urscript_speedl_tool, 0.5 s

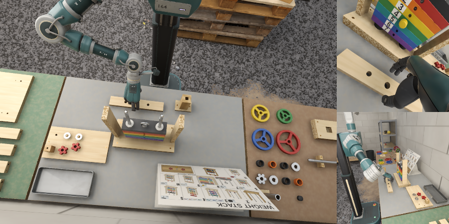R -72 889 377, 0 100 2, -8 2 -100, 58, tips 15 10 125, 24 83 126, 6 84 125, -10 40 66, -21 39 60. Base. Camera 933, 10 93 34, 99 -10 0

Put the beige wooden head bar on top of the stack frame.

speedl(in_tool([-0.003, -0.002, 0.048, -0.05, -0.01, 0.02]), a=5)
rq_move(99)
set_thumb([0.000, 0.000, 0.000])
set_index([0.000, 0.000, 0.000])
set_middle([0.000, 0.000, 0.000])
set_ring([0.000, 0.000, 0.000])
set_little([0.000, 0.000, 0.000])
set_base([0.000, 0.000, 0.000])
